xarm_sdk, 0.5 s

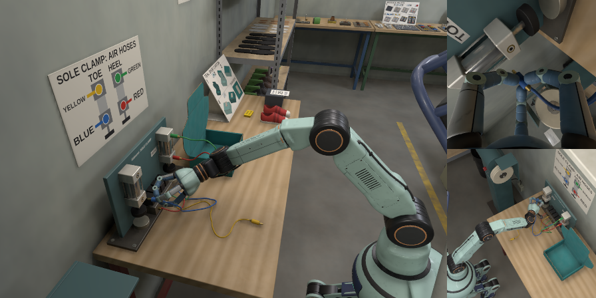R 715 155 156, 69 65 -32, -72 57 -38, 12, tips 0 -13 132, 14 5 132, -13 7 132. Base. Camera 311 755 810, 24 -80 -55, -96 -29 1
arm.set_servo_cartesian([714.7, 154.8, 155.9, -129.9, 59.9, -82.5])
arm.set_gripper_position(72)
arm.move_thumb(0.0, -12.7, 132.0)
arm.move_index(13.8, 5.4, 131.7)
arm.move_middle(-12.6, 7.2, 131.8)
base.move(0.0, 0.0, 0.0)

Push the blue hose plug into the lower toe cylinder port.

arm.set_servo_cartesian([718.7, 151.2, 132.7, -132.7, 62.1, -87.2])
arm.set_gripper_position(0)
arm.move_thumb(0.0, -12.3, 131.8)
arm.move_index(1.9, 4.9, 124.2)
arm.move_middle(-2.6, 4.2, 125.7)
